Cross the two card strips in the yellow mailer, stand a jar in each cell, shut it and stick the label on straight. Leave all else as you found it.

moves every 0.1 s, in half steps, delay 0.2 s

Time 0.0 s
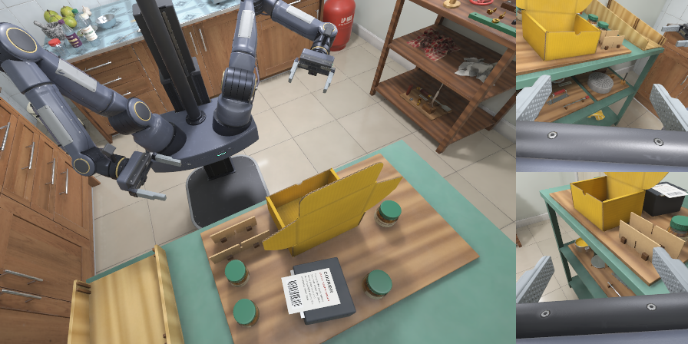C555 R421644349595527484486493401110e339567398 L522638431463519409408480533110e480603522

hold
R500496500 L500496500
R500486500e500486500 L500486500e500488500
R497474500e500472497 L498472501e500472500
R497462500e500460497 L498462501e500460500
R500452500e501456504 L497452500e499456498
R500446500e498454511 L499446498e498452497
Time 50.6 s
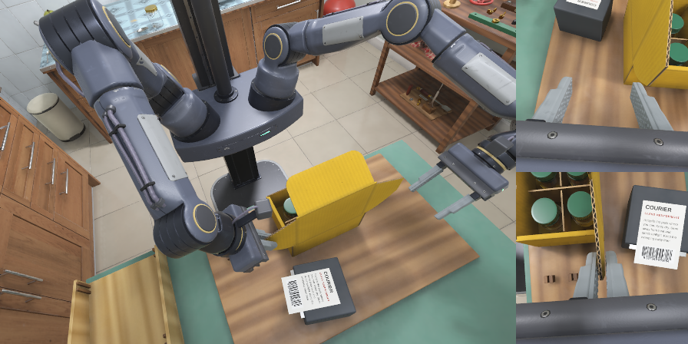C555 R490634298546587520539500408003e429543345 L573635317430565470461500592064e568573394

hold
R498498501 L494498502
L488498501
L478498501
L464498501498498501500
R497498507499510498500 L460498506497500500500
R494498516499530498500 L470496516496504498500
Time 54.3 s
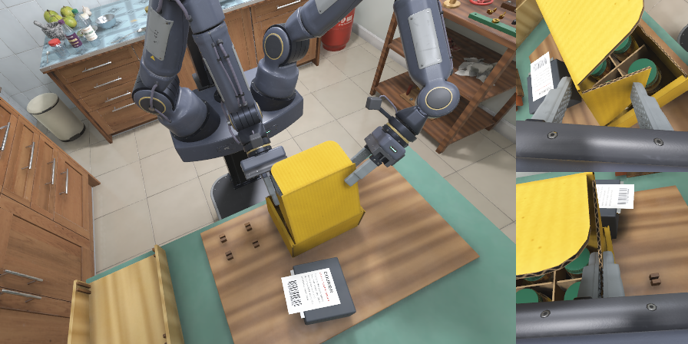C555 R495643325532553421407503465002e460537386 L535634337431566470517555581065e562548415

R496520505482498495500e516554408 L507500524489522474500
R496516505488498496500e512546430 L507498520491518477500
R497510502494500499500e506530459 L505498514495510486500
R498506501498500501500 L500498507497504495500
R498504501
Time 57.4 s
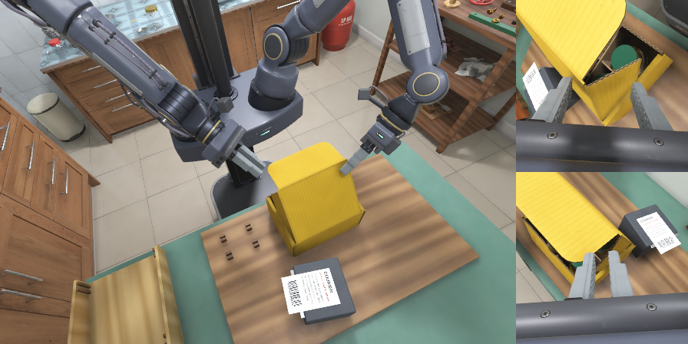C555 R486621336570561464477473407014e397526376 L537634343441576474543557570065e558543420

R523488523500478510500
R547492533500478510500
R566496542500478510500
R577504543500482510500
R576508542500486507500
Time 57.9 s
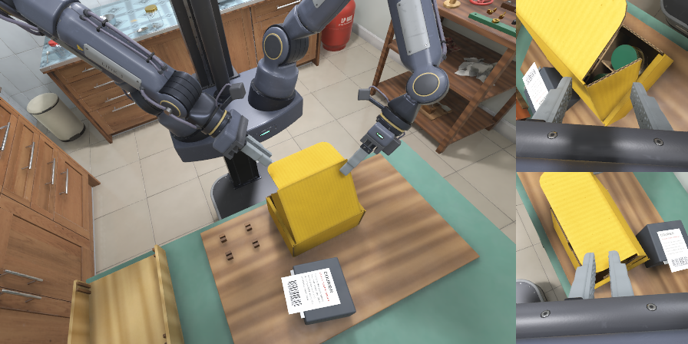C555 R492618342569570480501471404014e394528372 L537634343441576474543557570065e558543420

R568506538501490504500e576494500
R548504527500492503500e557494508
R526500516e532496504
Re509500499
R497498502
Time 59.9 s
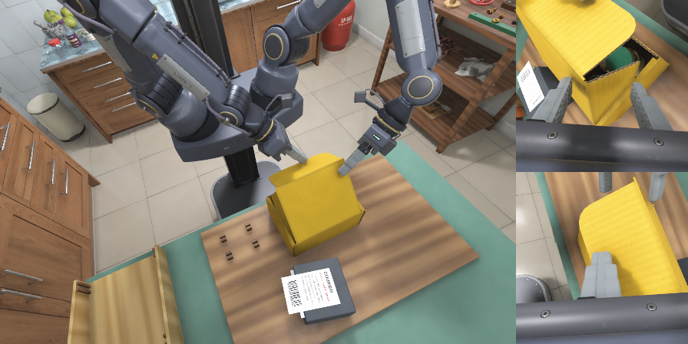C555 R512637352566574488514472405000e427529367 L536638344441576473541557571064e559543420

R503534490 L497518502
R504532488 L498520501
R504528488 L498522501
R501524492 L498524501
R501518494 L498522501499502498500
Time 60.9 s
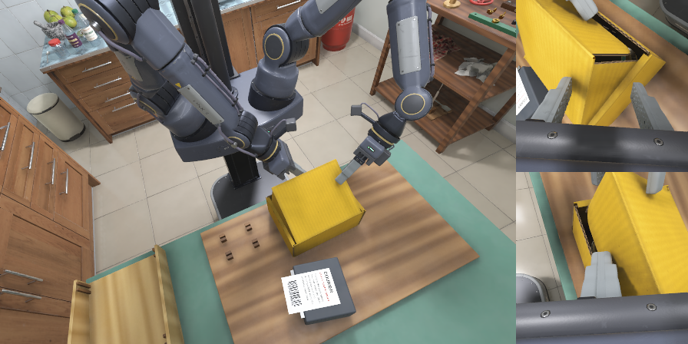C555 R514650349566575488515472405000e440537359 L536648345441576472542558570065e563548416

hold
R498496501 L498506501500502497500
R498494504 L500510503498504497500
R494494512 L498520504495506496500
R491494521 L499528506494510495500
R486488529 L499530506494512495500
R483480534 L500530503491512494500
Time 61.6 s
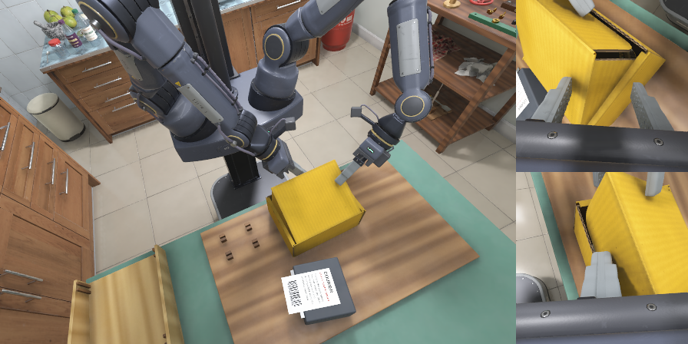C555 R513650350566575488515472405000e440536360 L536650345441576472544559568065e564550416

R485472530 L500530500490512493500
R487470526 L500530497490514493500
R489474520 L502526496492512496500
R493482515 L500520497495508496500
R495490511 L499512498498504497500
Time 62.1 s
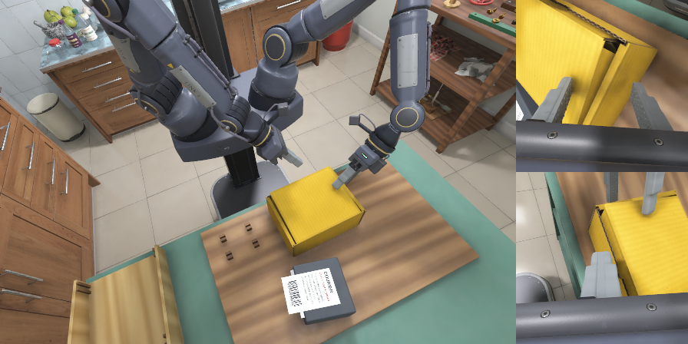C555 R510645357566574488514472405000e436531367 L537658345441576473554562556065e568555414

R495494506 L499504498498502497500
R497496502
hold
hold
hold
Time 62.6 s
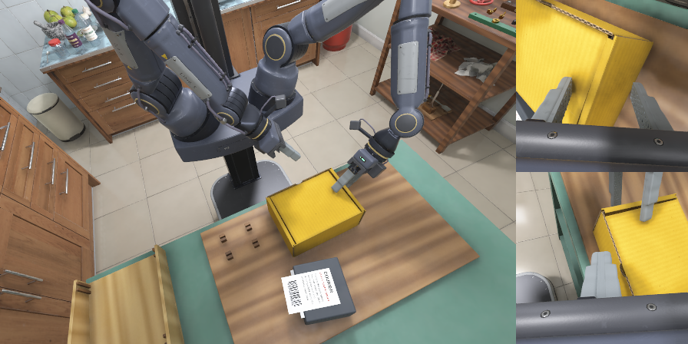C555 R509642360566574488514472405000e434529370 L537661344441576473558563552065e569558413

R492502479493492497536 L504476502
R485506452484484494500 L508450504
R479508429477476492500e470526433 L509434506504492502500
R476510414472470488500e457536418 L509434509507484507500
R476512404471468486500e445546412 L505452507512472511500
R476510404471468486500e441548419 L501474504518464515500
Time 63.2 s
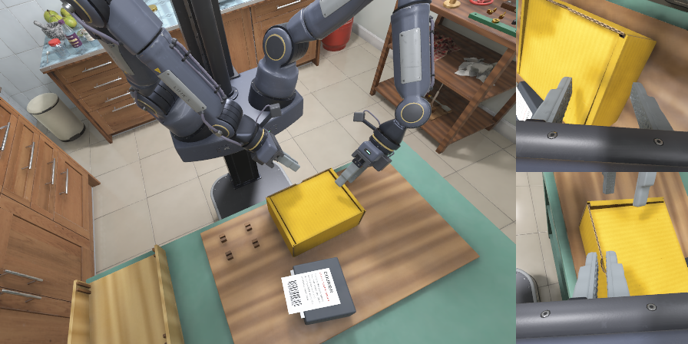C555 R507643350570571488523462411016e430532361 L539652345442576472556563554064e566552417

R478508420474472491500e447542439 L497486502516468513500
R481508442481480494500 L498490501511474509500
R485506452483482493500 L498492504511478509500
R487506450483482493500 L500492503511478509500
R482508429477476492500 L498490501515470511500
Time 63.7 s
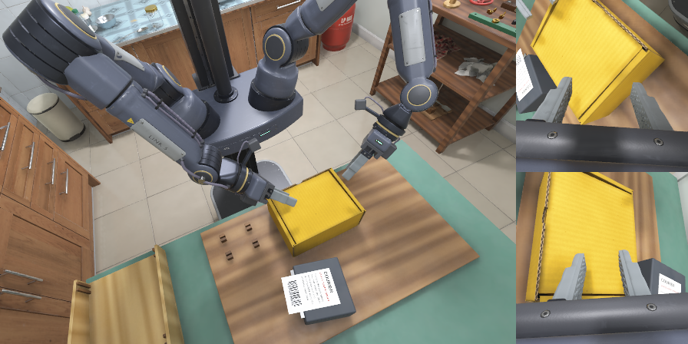C555 R501646327579561492539440431036e416543343 L540645346442574466532559574064e563546421

R477512411470470489500 L498488504519460513500
R472514405469466488500 L498488504520458515500
R474512404469464488500 L500488503520456515500
R475512405468466489500 L498488504519458516500
R474514404466466487500 L501486504520456518500
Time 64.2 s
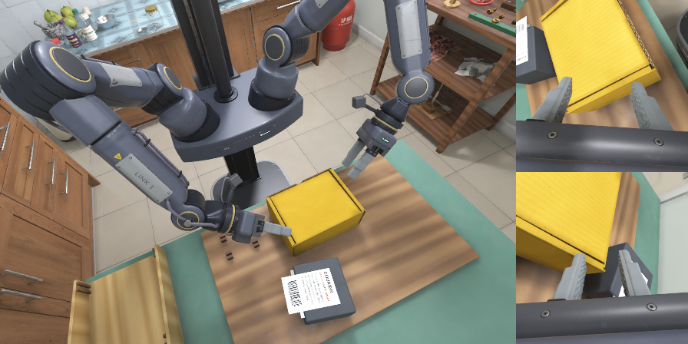C555 R497649307585552499547422458036e412553334 L540642346445573460500548588064e559543423

R473514409469468488500 L500488503520458515500
R474512411470470489500 L500490503519462513500
R479508429476476490500 L498492504514470512500
R486506449483482493500 L501492504511476509500
R492502471489492495500
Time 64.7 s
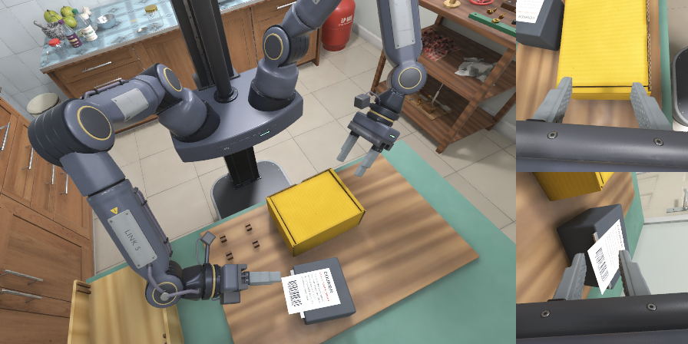C555 R490653281589544513545411496036e414571323 L540639347452574453460529587064e554538426

hold
hold
hold
hold
hold
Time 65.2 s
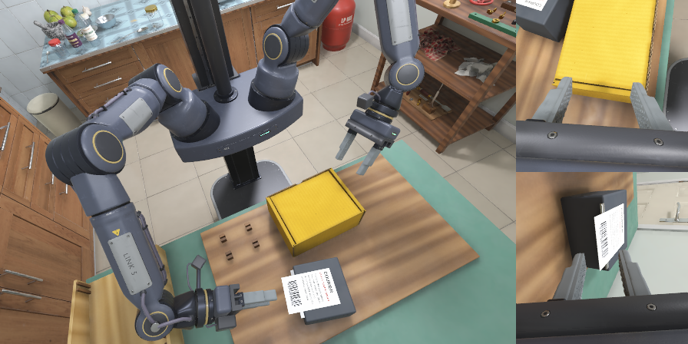C555 R488654274589542517541409508036e415578320 L540639347454574452450523583064e553537427

hold
L500500503
R500498503
L500498503
L500498503
hold
R508502504
R524510510
R535514512498502501500
R537512511
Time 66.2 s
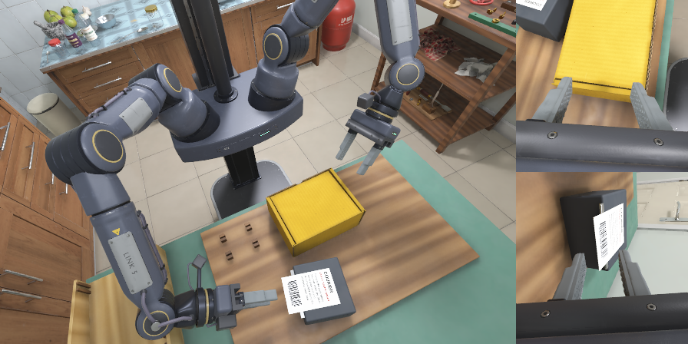C555 R489654274589542516541409508036e415578320 L540639347454574452450523583064e553537427

R534506510
R533500509
R522498507
R510498503
hold
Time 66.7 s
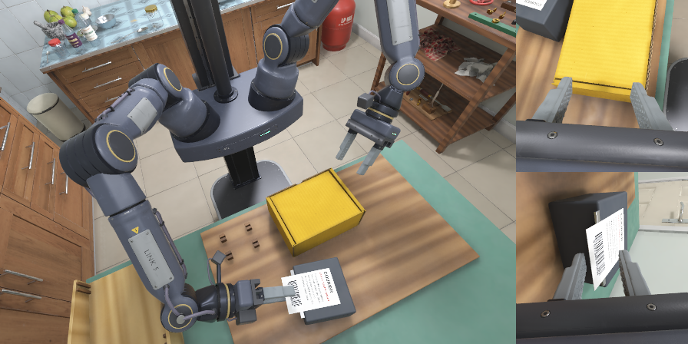C555 R498657276589542515542409508036e420579320 L540639347454574452450523583064e553537427

hold
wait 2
R500498503500500500464 L498498501500498500460
L498498501500498500460
L500498503500500500460
L500500503500500500460
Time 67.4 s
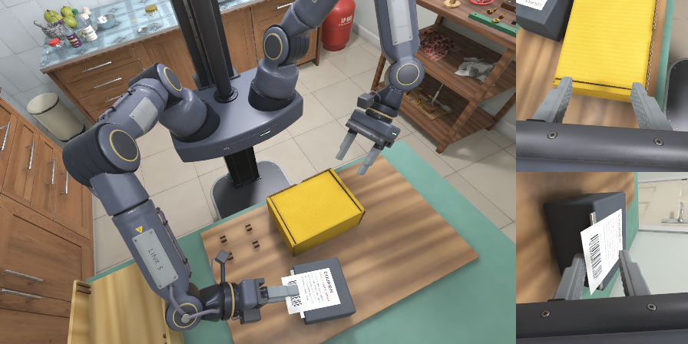C555 R500657277589543515542409508036e421579320 L540639347454574452449523583064e553537427

L500500503500500500460
L498498501500500500472
hold
hold
hold
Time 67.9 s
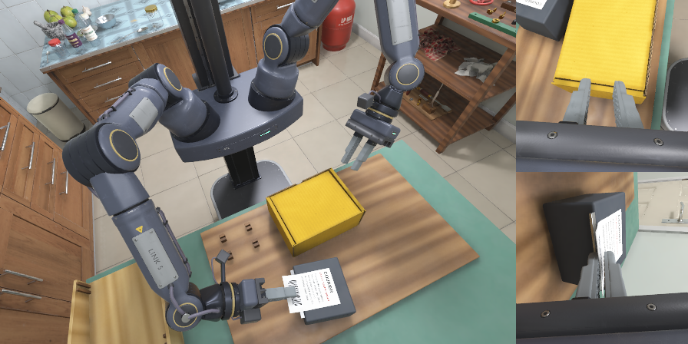C555 R500657277589543515542409508000e421579320 L540639347454574452449523583024e553537427

hold
R498496501
R501480502
R504462502
R510450503e497472510
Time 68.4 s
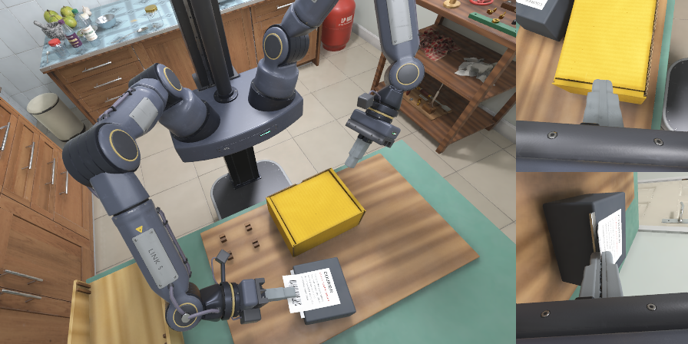C555 R500657277589542515542409508000e421579320 L540639347454574452449523583000e553537427

R510446503
R510432503
R508426511
R510436539500494500500
R515458573500488500500
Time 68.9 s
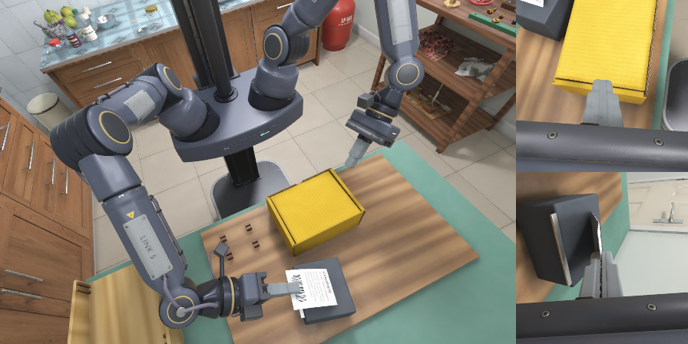C555 R502643277589543515542410508000e421570323 L540639347454574452449523583000e553537427

R519480597500486500500
R522496607502484499500e495468521
R520504611502484499500e494476516
R518506609500484500500e499478516
R520506611500484500500
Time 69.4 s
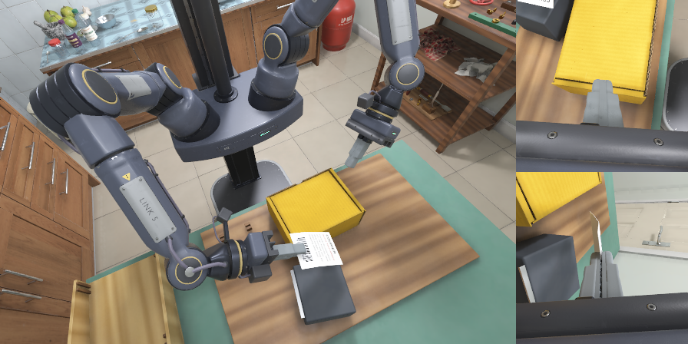C555 R507634296587542524541409511000e420558330 L540639347454574452449523583000e553537427

R519504604500484500500
R517504591500486500500
R511502568500490500500
R504500537
R499500513500498500500
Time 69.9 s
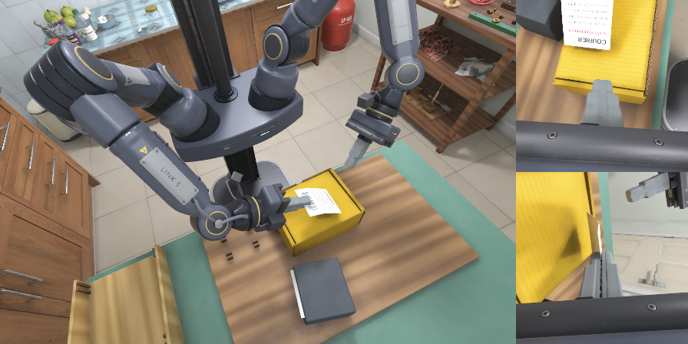C555 R512636324583542536539409517000e421553334 L540639347454574452449523583000e553537427

hold
hold
hold
hold
R497500500
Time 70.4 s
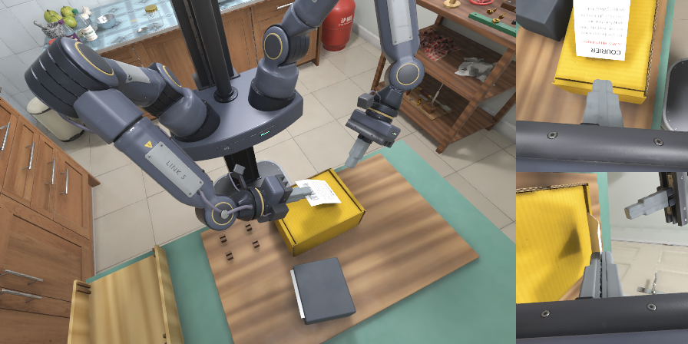C555 R513636329582542538539409518000e421552335 L540639347454574452449523583000e553537427

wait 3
R498514501
R497528500
R493534497499498498500
R489532498 L497502500
R488528496 L485512489
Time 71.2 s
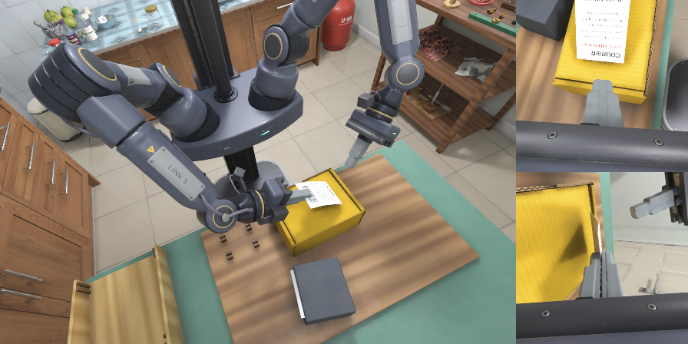C555 R512639328582542538539409518000e422554333 L540639347454574452449523583000e553537427

R488528496e497522485 L470522475
R489528498e495522486 L463528468
R490526500e498520487 L461530466
R493522500e502518489 L463530468
R496520501e503516490 L466530473
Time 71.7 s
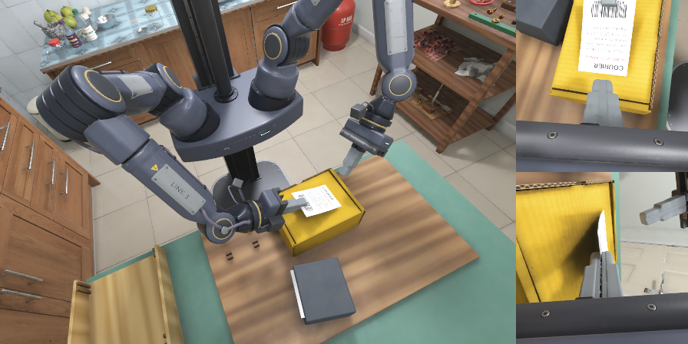C555 R510648327582542538538409518000e422560329 L535643342454574452449523583000e555540421

R497512500e503512493 L476530480
Re500504497 L488528489
L493524497
L496520501
L500512503
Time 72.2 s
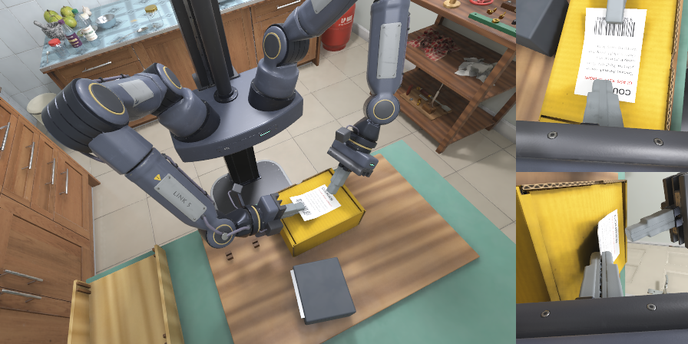C555 R509652327582542538538409518000e422563327 L528651335454574452449523583000e558546412

hold
hold
R498500501501500502514
hold
R498498501500502500500
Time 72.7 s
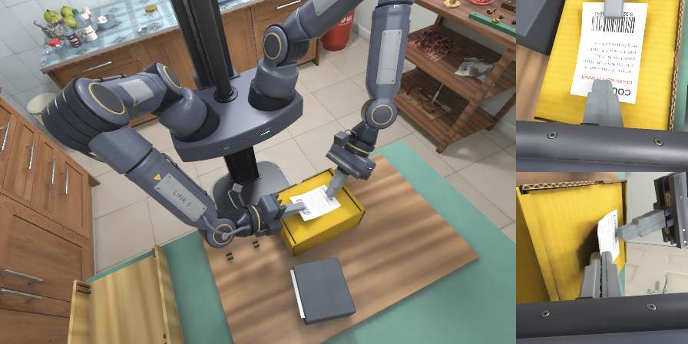C555 R509652327582542538538409519000e422563327 L528654335454574451449523583000e560548411

hold
hold
hold
R490496497
R480490492 L501502502
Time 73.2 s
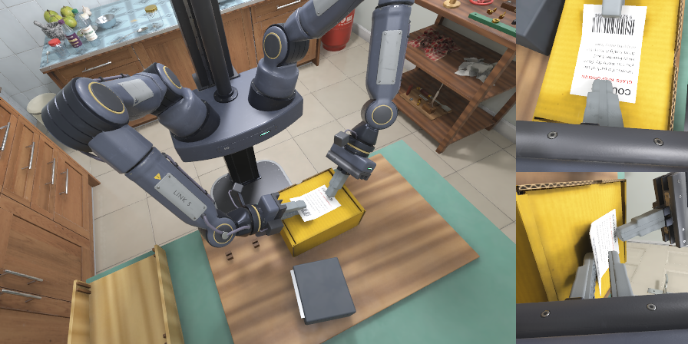C555 R509652327582542538538409518014e422563327 L528654335453574451449523583000e560548411

R473484490
R477482492
R492490499
R512500506
R521510512
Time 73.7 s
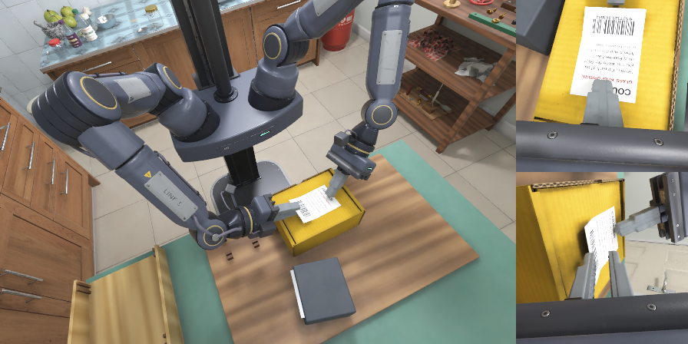C555 R505649325582542538538409518014e419561329 L528654335454574451449523583000e560548411

R514518510
R506516505 L494502499
R502508503 L484502494
R501504502 L472502488
L465504485
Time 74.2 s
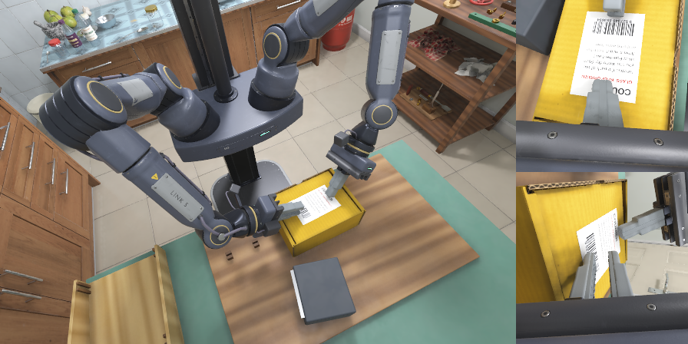C555 R508652326582542538538409518014e421563328 L528654335454574451449523583000e560548411

L465504485
L462504485
L461504486
L461504486
L462504485498500501500
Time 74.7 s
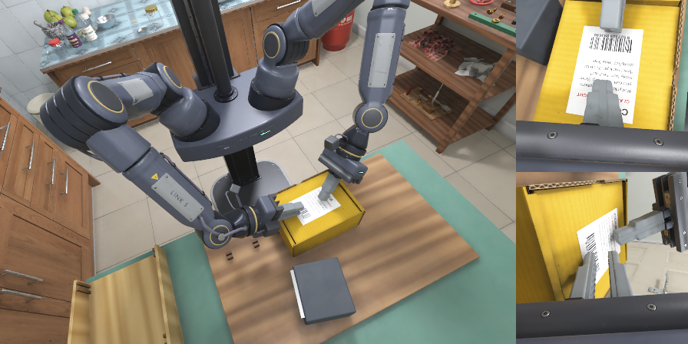C555 R508652326582542538538409518013e422563327 L522654332454575451449523583000e558548408

L462504485
R497494502 L471496491
R489480498 L486482500
R479466495 L502466510
R477460495 L512460516
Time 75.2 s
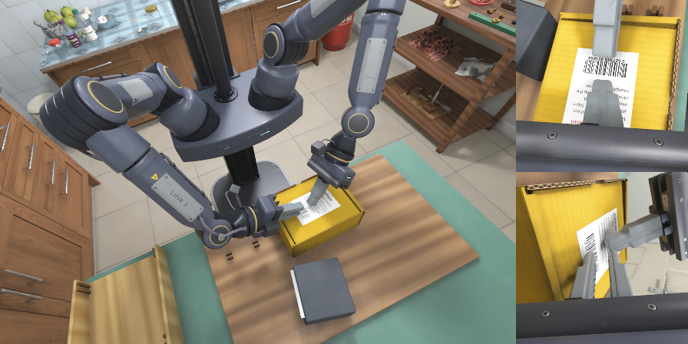C555 R507652326582542538538409518014e421563328 L514654329454574451449523583000e556549404

R483470497 L509472513
L503488505
R497498500
hold
hold
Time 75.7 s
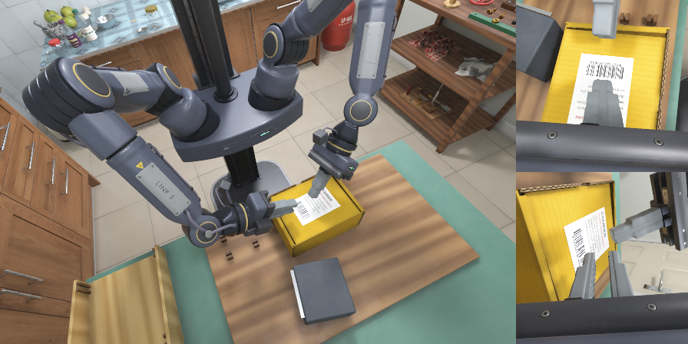C555 R503645324582542538538409518014e418557331 L516647331454574451449523583000e553543409

R485480496500500500540 L507474510500500500540
R471458491501500502540e474474518 L517450520500500500540
R454442493507506503540 L529432534501494502540
R443440499512514504540 L541430547503488505540
R441446507518520505540 L554440560504480509540
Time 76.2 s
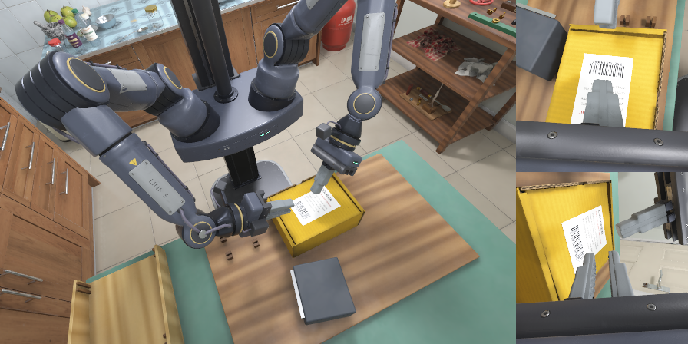C555 R500640323582543538539410518014e416554333 L518642333454574451449523583000e550539413

R449460514522524507532 L563458568506474513540
R455472520523524508500 L565472572507470517527
R459476522523524508500 L565478572507468517500
R459478522523524508500 L564478570508468514500
R459480522523524508500 L563478568508468514500
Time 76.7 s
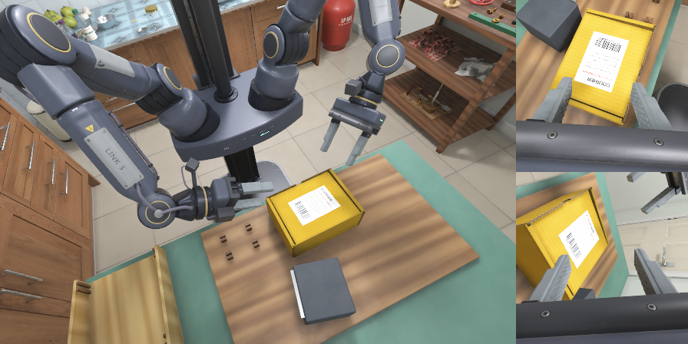C555 R486628325586542529545411495070e405542345 L532628349457572445432514572070e543530435

R457480523522524507500 L553482558506474513500
R459480522522524507500 L541488544506480508500
R464482518522520507500 L522494524503488505500
R472486515516514506500 L506498508
R484490509510508503500
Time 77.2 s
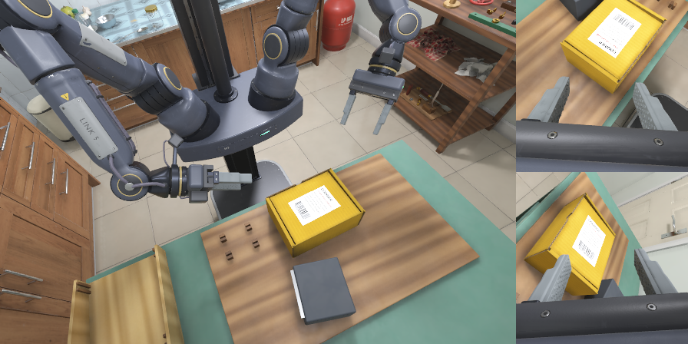C555 R475623330589543518547418466070e397534358 L547623365464571439414501552070e536527447

R493496505
hold
hold
hold
hold
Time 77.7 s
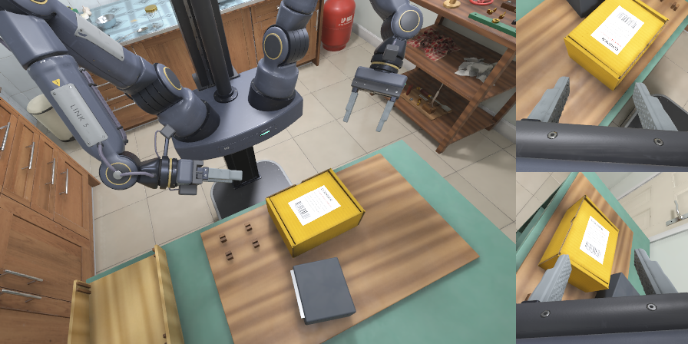C555 R471621332588544515546423456070e395532363 L548623366464571439413500550070e536527447

hold
hold
hold
hold
hold
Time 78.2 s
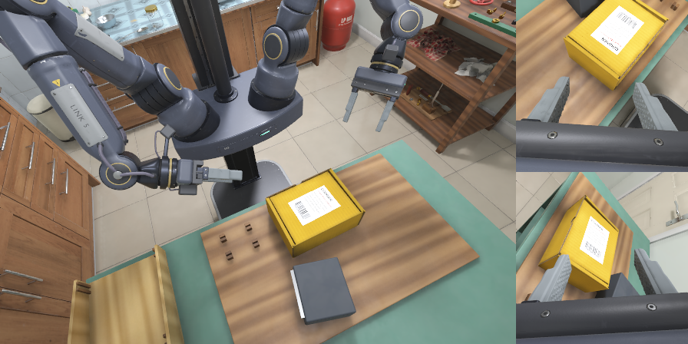C555 R471621332588544515546423456070e395532363 L548623366464571439413500550070e536527447

done
